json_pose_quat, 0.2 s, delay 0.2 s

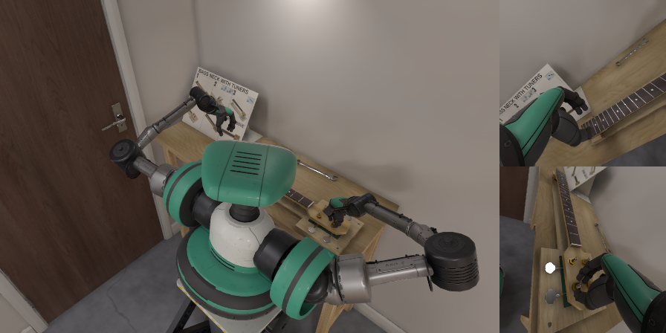R 425 -81 938, 0 0 -100, 58 81 0, 17, tips 15 31 124, 23 63 126, 6 63 125, -10 40 66, -22 39 59. L 417 464 1080, -1 0 -100, -100 1 1, 33, tips 15 -23 124, 23 -71 125, 6 -71 125, -10 -40 66, -21 -39 60. Base. Camera -370 -400 1890, 56 51 -65, 68 -73 0
{"right": {"position": [0.425, -0.081, 0.938], "rotation": [0.001, 0.306, 0.952, 0.001], "gripper": 0.017, "thumb": [0.015, 0.031, 0.124], "index": [0.023, 0.063, 0.126], "middle": [0.006, 0.063, 0.125], "ring": [-0.010, 0.040, 0.066], "little": [-0.022, 0.039, 0.059]}, "left": {"position": [0.417, 0.464, 1.080], "rotation": [0.003, 0.704, -0.710, -0.004], "gripper": 0.033, "thumb": [0.015, -0.023, 0.124], "index": [0.023, -0.071, 0.125], "middle": [0.006, -0.071, 0.125], "ring": [-0.010, -0.040, 0.066], "little": [-0.021, -0.039, 0.060]}, "base": [0.000, 0.000, 0.000]}

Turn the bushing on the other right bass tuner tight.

{"right": {"position": [0.428, -0.083, 0.937], "rotation": [0.002, 0.013, 1.000, 0.003], "gripper": 0.018, "thumb": [0.015, 0.030, 0.124]}, "left": {"position": [0.417, 0.463, 1.080], "thumb": [0.015, -0.022, 0.124], "index": [0.024, -0.071, 0.125]}}
